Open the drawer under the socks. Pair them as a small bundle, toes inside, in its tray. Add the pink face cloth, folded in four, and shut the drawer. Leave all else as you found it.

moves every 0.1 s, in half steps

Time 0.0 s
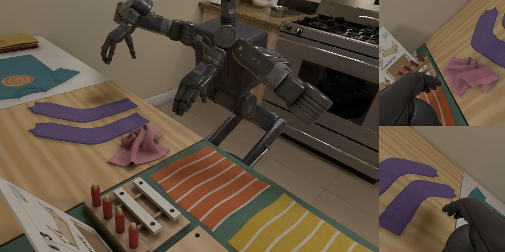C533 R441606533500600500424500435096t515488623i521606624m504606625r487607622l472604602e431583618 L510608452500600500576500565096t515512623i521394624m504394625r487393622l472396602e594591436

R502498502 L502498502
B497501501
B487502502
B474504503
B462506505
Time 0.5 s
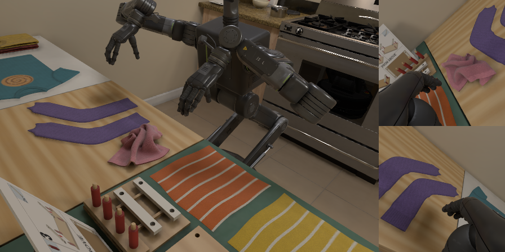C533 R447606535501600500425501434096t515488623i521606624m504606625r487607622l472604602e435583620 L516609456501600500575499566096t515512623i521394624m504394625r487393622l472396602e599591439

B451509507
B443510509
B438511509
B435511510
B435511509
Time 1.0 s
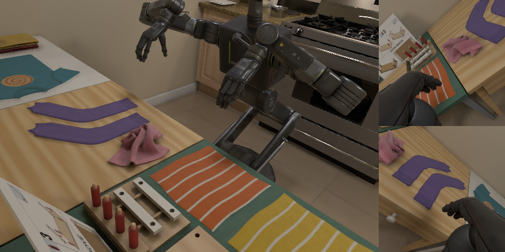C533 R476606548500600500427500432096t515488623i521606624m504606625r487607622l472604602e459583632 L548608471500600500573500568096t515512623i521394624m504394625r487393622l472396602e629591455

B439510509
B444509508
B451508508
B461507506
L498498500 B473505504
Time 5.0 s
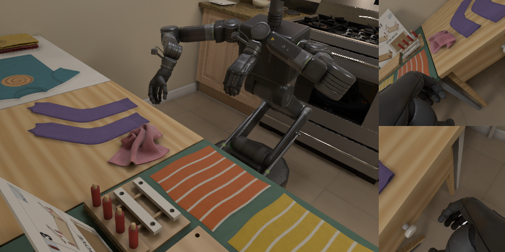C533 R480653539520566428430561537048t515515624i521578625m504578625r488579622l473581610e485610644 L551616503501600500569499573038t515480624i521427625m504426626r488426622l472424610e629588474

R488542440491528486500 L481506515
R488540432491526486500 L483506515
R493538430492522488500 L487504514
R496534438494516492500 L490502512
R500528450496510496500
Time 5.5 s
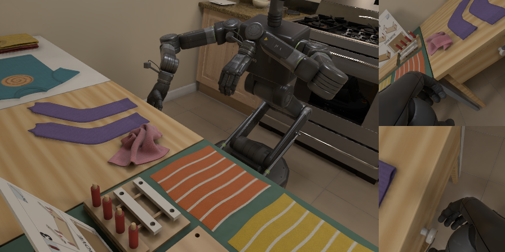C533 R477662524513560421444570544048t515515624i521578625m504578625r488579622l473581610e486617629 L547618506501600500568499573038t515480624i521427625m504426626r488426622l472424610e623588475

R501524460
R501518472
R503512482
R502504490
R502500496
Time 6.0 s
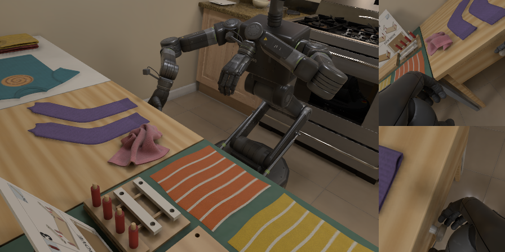C533 R477666518513560421445571544048t515515624i521578625m504578625r488579622l473581610e488620623 L547618506501600500568499573038t515480624i521427625m504426626r488426622l472424610e623589475

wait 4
R502494502 L502496502
hold
hold
hold
Rt500503500i500497500m500497500r500497500l500499500
Rt500505500i500495500m500495500r500495500l500497500
Ri500495500m500495500r500495500
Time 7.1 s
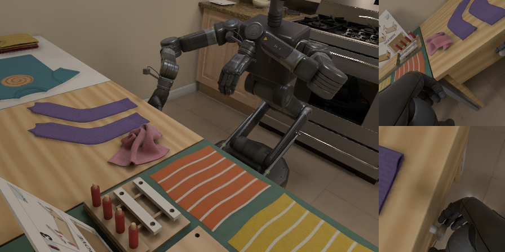C533 R477666518513560421444570544044t515517624i521576625m504576625r488577622l473580610e488620623 L547617506501600500568499573038t515480624i521427625m504426626r488426622l472424610e623588475

Rt500504500i500495500m500498500r500495500l500497500
Rt500504500i500495500m500500499r500495500l500497500
Ri500495500r500495500l500497500
Rt500504500i500495500r500495500l500497500
Rt500504500i500500499r500495500l500497500
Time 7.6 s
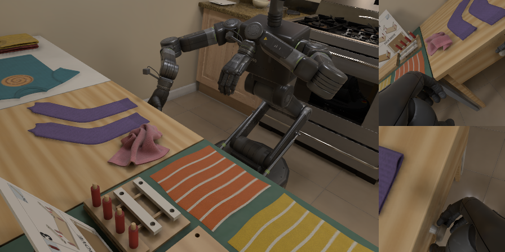C533 R477666518512560421444570544035t516523624i521569626m504576625r488569622l473575610e488620623 L547617507501600500568499573038t515480624i521427625m504426626r488426622l472424610e622588475

Rt499504500i500501500m500500501r500495500l500496500
Rt499504500r500495500l500496500
Rt500504500r500495500l500496500
Rt500504500r500495500l500495500
Rt500504500r500495500l500495500
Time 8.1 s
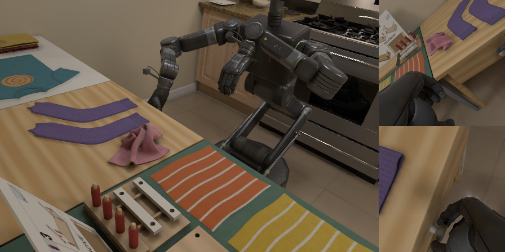C533 R477666518513560421444570544030t515529624i521571626m504576626r488561622l473569610e488620623 L547617507501600500568499573038t515480624i521427625m504426626r488426622l472424610e623588475

Rt500504500r500494500l500494500
Rt500504500r500494500l500494500
Rt500504500r500494500l500494500
Rt501510497i500493499m500496499r500511500l500506500
Rt502518493i499488497m500493498
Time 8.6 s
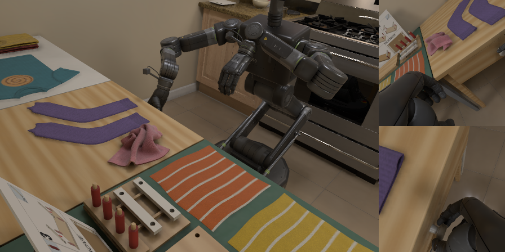C533 R477666518513560421444571544026t515533625i521570626m504576626r488555622l472562610e488620623 L547617507501600500568499573038t515480624i521427625m504426626r488426622l472424610e623588475

R504498502t502523490i499485496m500491497
R508500506t503524490i499486496
R514500513t503526488i499485495m501490497
R527500525t503529487i499483495m501489497
R541502540t503529486 L504496502
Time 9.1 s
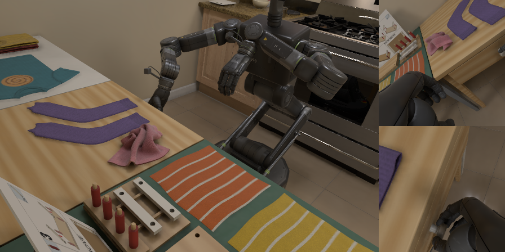C533 R479666519512559420444570544022t516535623i522568625m504576625r488567622l472569610e488620624 L547618506501600500568499573038t515480624i521427625m504426626r488426622l472424610e623588475

R558502556i498482494m500487496r500499500l500499500
R572502567
R579502575
R583502579
R585502581
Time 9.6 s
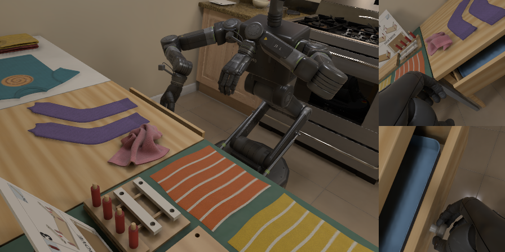C533 R493666533512559420444570544021t516536623i522568625m504576625r488566622l472569610e487621636 L547617506501600500568499573038t515480624i521427625m504426626r488426622l472424610e623588475

R585502581
R585502581e504498548
R583502579
R577502573
R568502565
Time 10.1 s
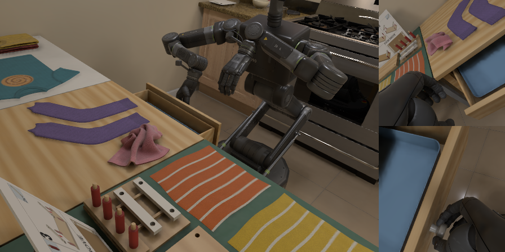C533 R510666550512559420444570544021t516536623i522568625m504575625r488566622l472569610e489621647 L547617506501600500568499573038t515480624i521427625m504426626r488426622l472424610e623588475

R552502548
R537502533
hold
hold
R508502506
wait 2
R508500506t501515495i499490498m500494499
R508498506t499500500i500499500m500499500
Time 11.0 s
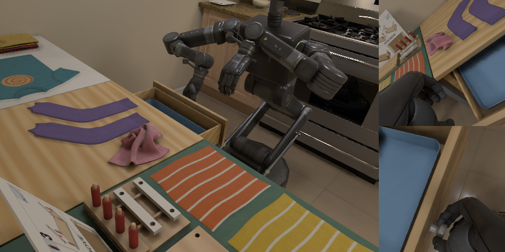C533 R517666557512559420444570544022t516535623i522568625m504576625r488566622l472569610e489622651 L547617506501600500568499573038t515480624i521427625m504426626r488426622l472424610e623589475

R508496506t500499500i500501500m500501500r500501500l500501500
R508494504t500499500i500501500m500502500r500502500l500502500
Rt500498500i499502500m500502500r500503500l500503500
R506492502t500497500m500502500r500504500l500504500
R504486508t500488500i499505499m500507499r500509500l500508500
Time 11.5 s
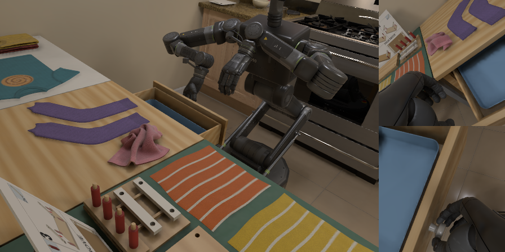C533 R517665557512559421444570544029t516532624i523573626m504579626r488569622l472571610e489622651 L547617507501600500568499573038t515480624i521427625m504426626r488426622l472424610e623588475

R501476516t499487501i498505499m500505500r500507500
R497460526502496502500i498504499
R491446528504490506500t499494500m500499500
R485438525510480512500i500499500m500497500
R479434521511474516500i500497500m500496500
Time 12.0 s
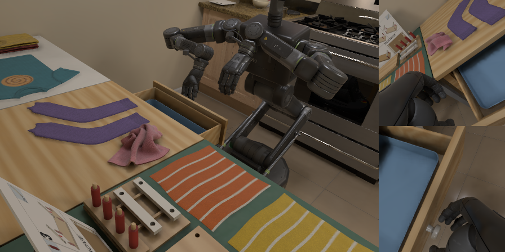C533 R516656563515562423439567542046t515519624i521579625m504583625r488576622l472578610e488615655 L547617507501600500568499573038t515480624i521427625m504426626r488426622l472424610e623588475

R475432517515468519500t500499500m500495500
R476430513515466519500m500495500
R472434503515464519500m500496500
R466438487515466519500m500497500e488462490
R454450456515466519500e484472457
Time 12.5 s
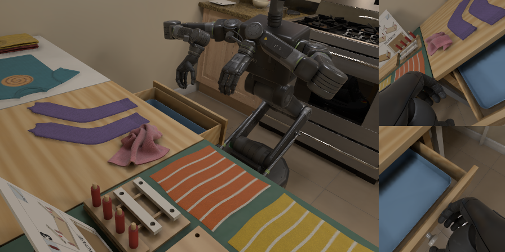C533 R509641565524574437420552530043t515518624i521576625m504576625r488576622l472578610e487605657 L547617507501600500568499573038t515480624i521427625m504426626r488426622l472424610e623589475

R445458426513468519500e481480429
R439466406513468519500
R438466400513470519500
R438468400513470519500
R436468398513470519500
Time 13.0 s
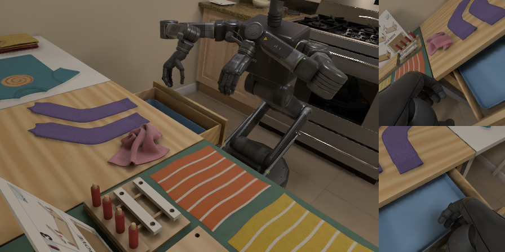C533 R495633545527584453408537513042t515518624i521576625m504575625r488576622l472578610e483601638 L547617506501600500568499573038t515480624i521427625m504426626r488426622l472424610e623588475

R436468398513470520500
R436468396511470520500
R436468398511470518500
R434468398511470518500
R436470400513470519500
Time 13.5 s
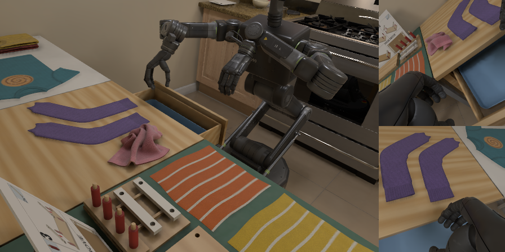C533 R479626521525592469403523492042t515518624i521576625m504575625r488576622l472578610e485595615 L547617506501600500568499573038t515480624i521427625m504426626r488426622l472424610e623588475

R441472404511470518500
R453476420509476516500
R466484445506484512500
R481490471
R492496492500498504500
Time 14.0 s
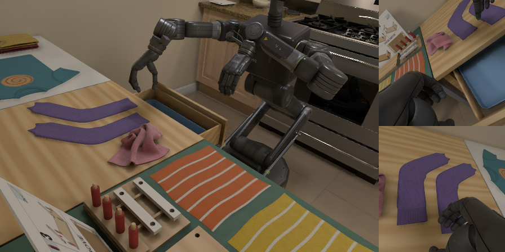C533 R469622504519596480404515476042t515518624i521576625m504575625r488576622l472578610e492589598 L547617506501600500568499573038t515480624i521427625m504426626r488426622l472424610e623588475

hold
hold
hold
hold
hold
B505499500
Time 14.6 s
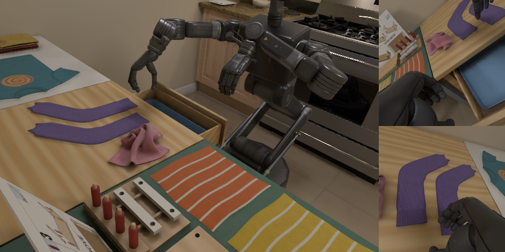C533 R469622504519596480404514476042t515518624i521576625m504575625r488576622l472578610e492589598 L547617506501600500568499573038t515480624i521427625m504426626r488426622l472424610e623588475

B513496500
B522494500
B530491500
B538489500
B546487500
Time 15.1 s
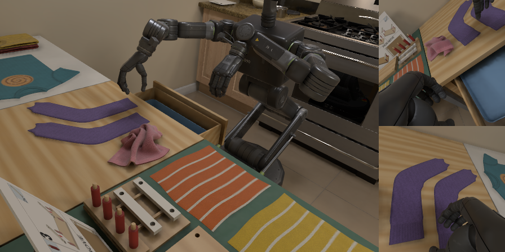C533 R458622498518596480404514476042t515518624i521576625m504575625r488576622l472578610e481589591 L536617500501600500568499573038t515480624i521427625m504426626r488426622l472424610e611589469

R500496502 B551486499
B555484499
B557483499
B559483500
B559484500
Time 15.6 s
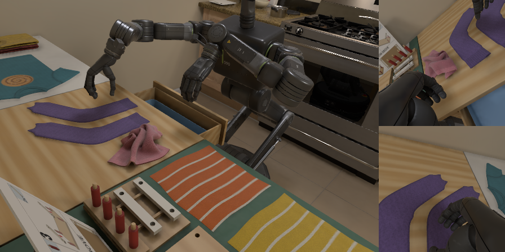C533 R431622484519596480404514476042t515518624i521576625m504575625r488576622l472578610e454589577 L509617486501600500568499573038t515480624i521427625m504426626r488426622l472424610e585588455

B557484500
B553485499
B549486499
B542488500
B536489500
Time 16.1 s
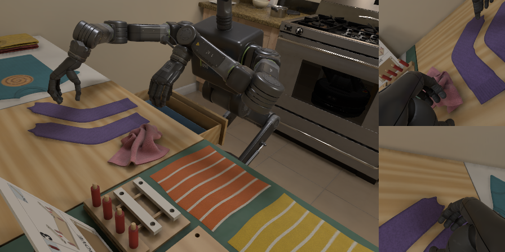C533 R406622471519596480404514476042t515518624i521576625m504575625r488576622l472578610e429589564 L484617473501600500568499573038t515480624i521427625m504426626r488426622l472424610e560588441

B527492500
B519495500
B510497500
hold
hold
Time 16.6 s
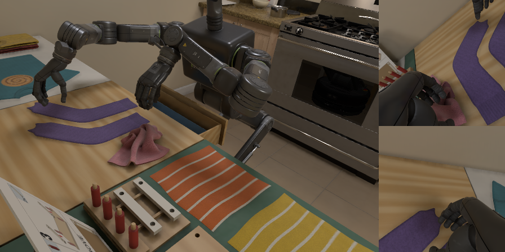C533 R398622466519596480404514476042t515518624i521576625m504575625r488576622l472578610e421589560 L476617469501600500568499573038t515480624i521427625m504426626r488426622l472424610e552588437

hold
hold
hold
hold
hold
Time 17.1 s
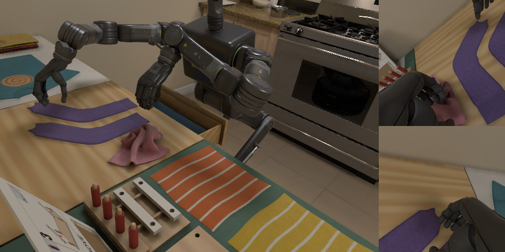C533 R398622466519596480404514477042t515518624i521576625m504575625r488576622l472578610e421589560 L476617469501600500568499573038t515480624i521427625m504426626r488426622l472424610e552588437

hold
hold
hold
Rm500499500r500499500l500501500 L500500502
R498502498502496502500t500501500r500498500l500498500 L496504506
R494508494504490506500t501508499i500496500m500498499 L491514514e490494504
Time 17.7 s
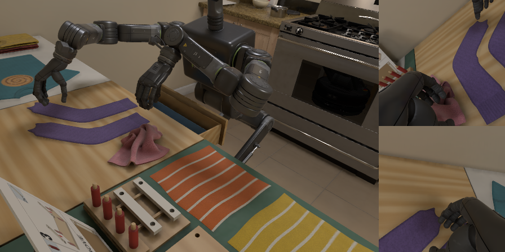C533 R398622466518596480404513476042t515518624i521576625m504575625r488575622l472578610e421589560 L476618469501600500568499573038t515480624i521427625m504426626r488426622l472424610e551589437

R486518487508480510500t500501500i501500500m500499500 L481526523e482488505
R481526483510474512500t501508499i500496500m500497500 L475534529500502500500e472496509
R477530479511470514500t500498500i500499500m500500501 L469542535e462512511
R479532477511470516500i500499500 L467544535e455522514
R479532477511470518500t499496501m500501500 L469544537500502502500e457522516
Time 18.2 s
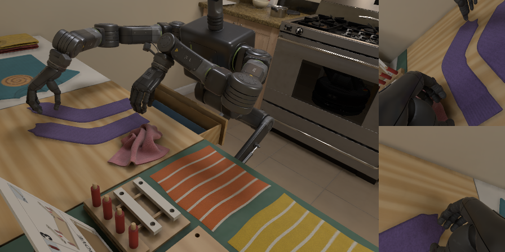C533 R393628462511599491410507458035t515522624i521573625m504573626r488574622l472576610e424591555 L470626475501600500569499572038t515480624i521427625m504426626r488426622l472424610e544589440

R479532477511470516500 L469544535
R481532481511474514500 L473540531500502502500
R487532485510478512500 L479542525
R492532492504486508500 L487536516
R496530498 L496532508
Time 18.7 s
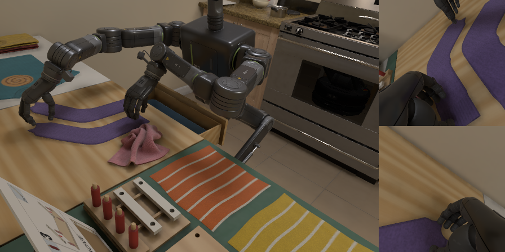C533 R389637458501600501419501441038t515520625i521573625m504573625r488574622l472576610e427593550 L464637481501600501570499572038t515480624i521427625m504426626r488426622l472424610e537594443

R500524502 L500522504500500500500
R502516502 L502516502
L502508502
hold
R502498502
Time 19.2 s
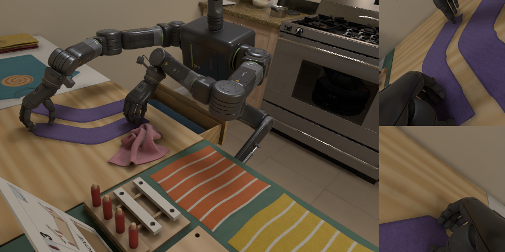C533 R388641458501600500420501440038t515520625i521573625m504573625r488574622l472576610e427595550 L464641482501600501570499572038t515480624i521427625m504426626r488426622l472424610e536597443

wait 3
Rt500504500i500498500m500497500r500496500l500499500 Lt500497500i500502500m500504499r500503500l500501500
Rt500506500i500496500m500495500r500494500l500497500 Lt500495500i500504500m500506499r500505500l500504500
Rm500495500r500494500 Lt500495500i500504500r500505500
Rt500505500i500496500m500495500r500494500l500496500 Lt500495500i500504500m500505500r500505500l500504500
Rt500505500i500496500m500495500r500494500l500496500 Lt500496500i500504500m500504500r500505500l500504500
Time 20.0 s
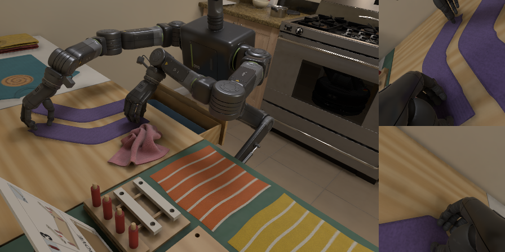C533 R388641458501600500420501440027t515526625i521569625m504568625r488567622l472573610e427595550 L464641482501600501570499572028t515475624i521431625m504432625r488431622l472428610e536597443

Rt500505500i500496500m500495500r500494500l500496500 Lt500496500i500504500m500504500r500505500l500505500
Rt500505500i500496500m500495500r500494500l500495500 Lt500496500i500504500m500504500r500505500l500505500
Rt500504500i500496500m500495500r500494500l500494500 Lt500495500i500504500m500504500r500505500l500505500
Rt500505500i500496500m500495500r500494499l501494500 Li500504500m500504500r500505500l500506500
Rt500505500i500496500m500495500r500494499l501494499 Lt500495500i500505500m500504500r500505500l500506500
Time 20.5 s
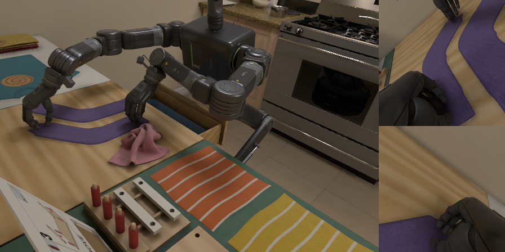C533 R388641458501600500420501440014t515533625i521563625m504560625r488558622l472565610e427595550 L464641482501600501570499572015t516468625i521437625m504439625r488439622l472435610e536597443

Rt500505500i500496500m500495500r500494500l500494500 Lt499495500i500505500m500504500r500505500l500506500
Rt500505500i500496500m500494500l500494500 Lt499495500i500505500m500504500r500505500l500506500
Rt500505500i500496500m500494500r500496500l500495500 Lt500495500i500505500m500505500r500505500l500506500
Rt500505500i500496500m500495500l500494500 Lt500495500i500505500m500505500r500505500l501506500
R502500502t500505500i500495500l500495500 Lt500495500i500505500m500505500r500504500
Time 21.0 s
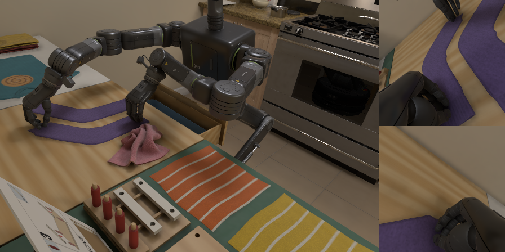C533 R388641458501600500420501440000t515540625i521557625m504552626r488551622l472557609e427595550 L464641482501600501570499572001t515461625i521444625m504445625r488446622l472445610e536597443

R502502502t500503500i500495500 L502500500t500495500i500505500m500504500
R502504502i500495500 L502502500t501491497i500505498m500502499
Rt500505498i500498499m500498499 Lt502479491i499511495m500505497
Rt501516494i499493497m501494498r500496500l500498500 L500500502t503476489i499513494m500506497
Rt503528486i499487493m501491495l500496500 Lt502486495i499509497m500504499
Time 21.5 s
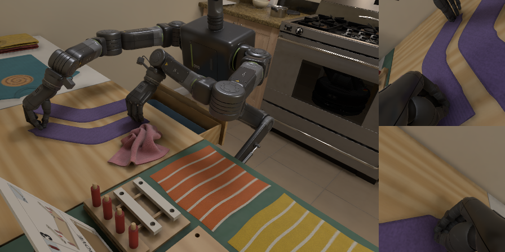C533 R388642458501600500420501440000t515544624i521553625m504550625r487550622l472553610e427596550 L464641482501600501570499572000t514454623i521447625m504449624r488449622l473447610e536597443

Rt505534481i498482491m501489494 Lt501497499i500504499m500501500
Lt501500499i500503499
R502496502t504525486i497485493m500494496r500502500l500501500 Lt500502500i500501500m500498501r500498500l499498500
R502494502t501501497i496499498m500508501r500508500l499508501 L502496500t500510501i500492501m500492501r500492500l500494500
R502492502t501476504i498515501m499523503r498526503l498520501 L502494500t500520501i501484501m499478503r500479501l499483500
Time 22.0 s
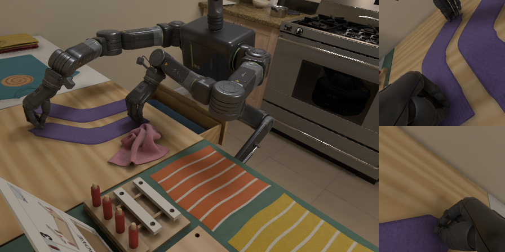C533 R388642458501600500420501440000t514556619i523552624m503548623r488549621l472551610e427596550 L463641482501600501570499572000t514459624i522446626m504447625r488447622l472445610e536597443

R502492502t501469505i499519501m500526503r499528502l500522500 L502492500t500522500i500482500m501483500r500483500l500481500
R502492500t502470507m500522503r500519500l501515499 L502492502i499485499m501488499r500490499l500488500
Rt500477504i499511501m501510500r501506498l501507499 L502496502i499492499m501494498r500494499l501492499
R502500500t500489501i499505500m501503499r501500498l501505499 L502502502t501502500i499497499
R500506500t499494500 L502508500
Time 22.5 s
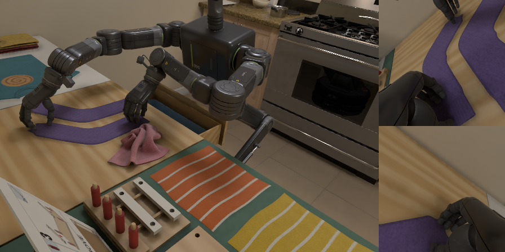C533 R388641458501600500420501440035t515523625i521572626m504573626r487574622l472573610e427595550 L464640482501600501570499572038t514480624i521427625m504428625r488428621l473426609e536597443

R500510500 L502512500
R502510500 L502510500
L502508502
hold
R502504502
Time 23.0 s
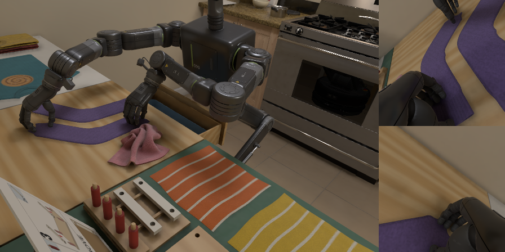C533 R388642458501600500420501441037t515521624i521573625m504573625r487574621l472576609e428596549 L464642482500600500570499572038t515480624i521427625m504426625r488427621l473425609e537598443

hold
R502502502502500500500 Lm500500501
Li500500501
Rt500499500
Rt500503500i500498500m500498500r500497500l500497500 Lt500497500i500502500m500503500r500503500l500503500
R502504502t500505500i500496500m500495500r500495500l500495500 Lt500495500i500506500m500505500r500505500l500505500
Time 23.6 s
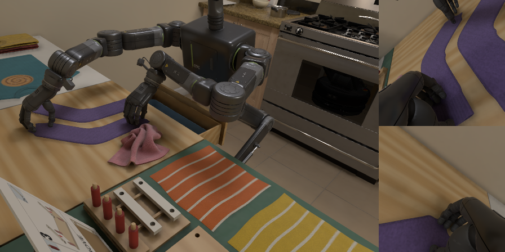C533 R388642458501600501420501441037t515521624i521573625m504573625r487573621l472575609e428596549 L464642482500600500570500572037t515480624i521427626m504427625r488427621l473425609e537598443

Rl500494500 Lm500505500
Rt500505500i500496500m500496500r500495500l500495500 Lt500496500i500505500m500505500r500505500l500505500
Rt500504500i500496500m500496500r500495500l500495500 Lt500496500i500506500m500505500r500505500l500505500
Rt500504500i500496500m500496500r500495500l500495500 L502504502i500506500m500505500r500505500
Rt500505500i500496500m500496500r500495500l500495500 Lt500496500i500506500m500505500r500505500l500505500
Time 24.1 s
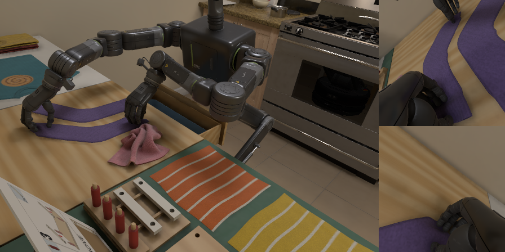C533 R388642458501600501420501440026t515526625i521567625m504566625r487565621l472567609e428596549 L464642482500600500570500572024t515474624i521435626m504435625r488435621l473433609e537598443

Rt500505500i500496500m500495500r500495500l500495500 Lt500496500i500507500m500505500r500505500l500504500
Rt500505500i500496500r500495500l500495500 Lt500496500i500507500m500505500r500505500l500504500
Rt500506500i500496500m500495500r500495500l500495500 Lt500496500i500507500m500505500r500505500l500504500
Rt500506499i500496500m500495500r500495500l500495500 Lt500496500i500508499m500505500r500505500l500504500
Rt500507499i500496500r500495500l500495500 Lt500496500i500508499m500505500r500505500l500504500
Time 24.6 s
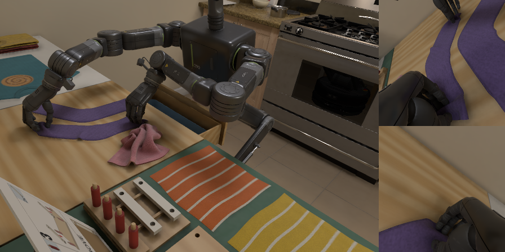C533 R388642458501600501420501440015t515530625i521562625m504559625r487558622l472559609e428596549 L463642482500600500570500572011t515468624i521444626m504442626r488443622l473439609e537598443

Rt500507499i500496500m500495500r500495500l501495500 Lt500495500i500507499m500505500r500505500l500504500
Ri500496500m500495500r500495500l501495500 Lt500495500i500506499m500505500r500505500l500504500
Rt500505500i500496500m500495500r500495500l500495500 Lt500495500i500506499m500505500r500505500l500505500
Rt500505500i500495500m500495500r500495500l500495500 Lt500494500m500505500r500505500l500505500
Rt500506500i500495500m500495500r500495500l500496500 Lt500492499m500506499r500505500l500505500
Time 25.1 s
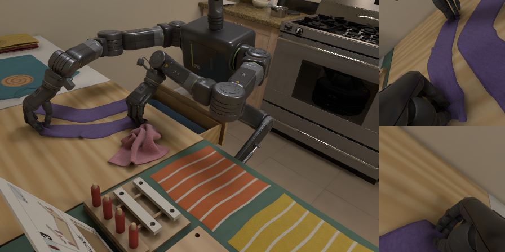C533 R388642458501600501420501440004t515535625i521556625m504553626r487550622l472552609e428596549 L463642482500600500570500572001t515466625i521450625m504448626r487450622l472446609e536598443

Rt500504499i500495500m500495500 Lt501490497i499505498m500503498l500505500
Rt500502499i500494500m500495500 Lt502476491i498513495m500507497
Ri500494499 L502504500t504464483i497519491m501510495
Rt500505499i500496499m500498499 Lt505461480i498521489m501511494
R502504502t502519494i499492497m500496497
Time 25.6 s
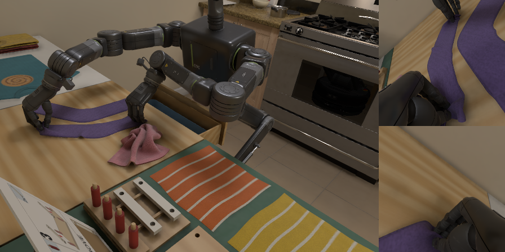C533 R388642458501600501420501440001t515534625i521551626m504549626r487547622l472549609e428596549 L464642482500600501570499572000t515464625i522450626m506450626r487453622l472451609e537598443

Rt504532487i499486493m501492495
Rt505541481i498482491m501489494 Li497522489
Rt505541480
hold
Rm500487493
